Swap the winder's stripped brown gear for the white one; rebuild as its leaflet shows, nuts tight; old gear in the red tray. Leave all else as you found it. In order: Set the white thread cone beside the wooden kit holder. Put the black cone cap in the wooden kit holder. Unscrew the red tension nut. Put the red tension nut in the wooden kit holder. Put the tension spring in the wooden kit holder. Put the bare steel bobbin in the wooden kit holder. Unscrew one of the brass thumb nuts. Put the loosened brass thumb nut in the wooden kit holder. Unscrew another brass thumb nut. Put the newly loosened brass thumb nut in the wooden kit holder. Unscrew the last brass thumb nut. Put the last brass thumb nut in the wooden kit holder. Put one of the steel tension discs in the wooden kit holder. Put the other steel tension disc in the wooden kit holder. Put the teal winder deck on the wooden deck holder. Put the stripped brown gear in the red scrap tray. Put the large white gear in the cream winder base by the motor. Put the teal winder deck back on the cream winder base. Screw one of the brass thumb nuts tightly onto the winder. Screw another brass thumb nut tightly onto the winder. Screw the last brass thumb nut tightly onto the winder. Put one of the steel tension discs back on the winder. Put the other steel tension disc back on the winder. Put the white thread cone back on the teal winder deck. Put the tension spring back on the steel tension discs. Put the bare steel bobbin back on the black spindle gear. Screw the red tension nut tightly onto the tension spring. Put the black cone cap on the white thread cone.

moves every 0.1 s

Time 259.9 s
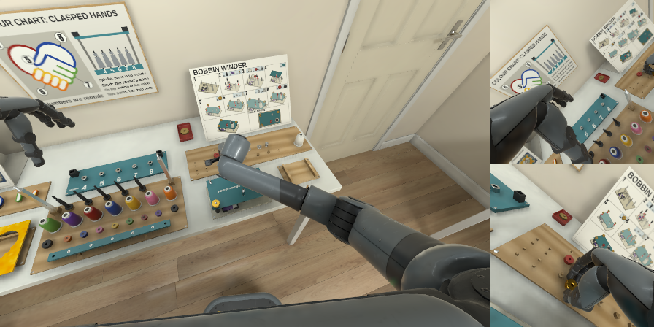C551 R481657373499600500468500595019t517530623i525566624m506566624r487540566e560605293 L392580327500600500511500401096t517513622i529394623m506393625r482393621e383588233 E495552

Rt500509498i500495499m500495499r500500499
Rt503531487i499486495m500487493r500500497
Rt505537483i499484494m500485492
Rt504527488i499487495m500487494r500500497
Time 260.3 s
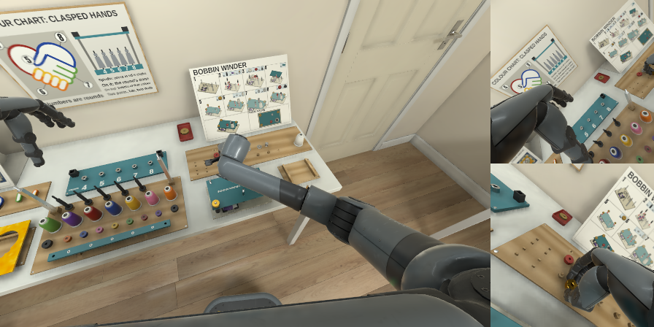C551 R481657373499600500468500595015t517533622i525564624m506564623r487540564e560605293 L392580327500600500511500401096t517513622i529394623m506393625r482393621e383588233 E495552

Rt504528489i499484495m500485494r500500497
Rt504527489r500500497
Rt503526490i499485495r500500497
R500498500t503523492i499487496m500487495r500500497
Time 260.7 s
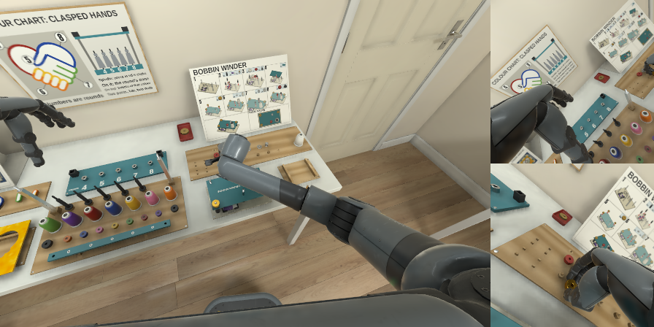C551 R481657373499600500468500595015t517532622i525564624m506564624r487540560e560605293 L392580327500600500511500401096t517513622i529394623m506393625r482393621e383588233 E495552

R500492500t503521492i499488496m500489495e504496504
R500483500t503519493i499489497m500490496r500501498
R499475496t502518494i499490497m500491497r500501498
R497470490t502517494
